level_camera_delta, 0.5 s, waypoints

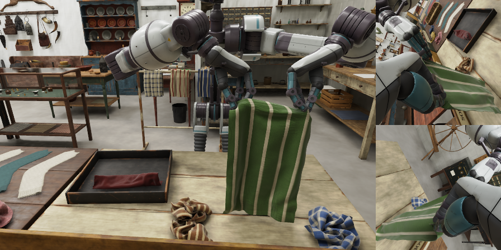R 137 210 701, 9 91 -41, 98 0 21, 0, tips 17 50 153, 26 63 155, 6 67 155. L 323 208 676, -7 91 -41, 99 3 -12, 0, tips 20 -49 153, 31 -58 153, 6 -63 155. Base. Camera 1402, -1 36 93, 100 2 0

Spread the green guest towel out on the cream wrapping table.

R497483486499501500500t507526490i503483493m500490496 L500480487499500500500t504476490i498513494m500511494 B500500500
